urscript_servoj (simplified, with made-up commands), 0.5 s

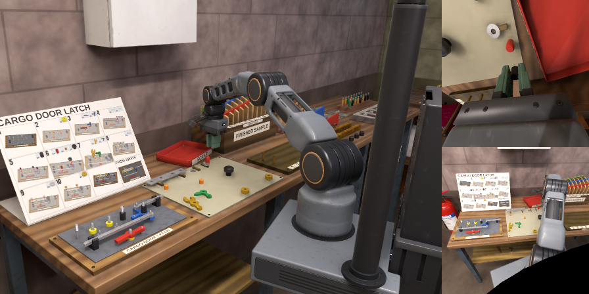R joints 36 58 52 0 70 -109, 556 -361 69, 0 1 -100, 95 -31 0, 14. Torso joints 510. Base. Camera -83 941 562, 40 -86 -33, -90 -43 3
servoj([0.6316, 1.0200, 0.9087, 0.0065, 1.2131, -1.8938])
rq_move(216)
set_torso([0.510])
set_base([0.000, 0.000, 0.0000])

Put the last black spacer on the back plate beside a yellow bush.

servoj([0.5120, 0.8073, 1.1741, -0.0039, 1.1602, -1.6092])
rq_move(255)
set_base([0.000, 0.000, 0.0002])
